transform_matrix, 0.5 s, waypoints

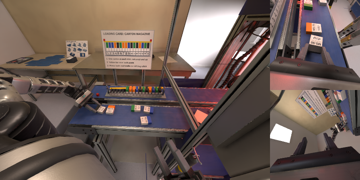R 252 43 1055, 47 84 26, -24 40 -88, 57. L 282 483 917, 26 -72 -64, -94 -34 0, 43. Base. Head 36 38. Camera 110 51 1373, 64 46 -61, 59 -81 0
right matrix: 0.849 -0.242 0.470 0.252 -0.353 0.403 0.845 0.043 -0.393 -0.883 0.257 1.055; gripper: 0.057
left matrix: 0.221 -0.939 0.262 0.282 -0.602 -0.343 -0.722 0.483 0.768 0.002 -0.641 0.917; gripper: 0.043
base: 0.000 0.000 0.000
head: 0.628 0.662

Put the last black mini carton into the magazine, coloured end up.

left matrix: -0.117 -0.977 0.178 0.321 -0.673 -0.054 -0.738 0.477 0.730 -0.206 -0.651 0.981; gripper: 0.038
head: 0.626 0.662
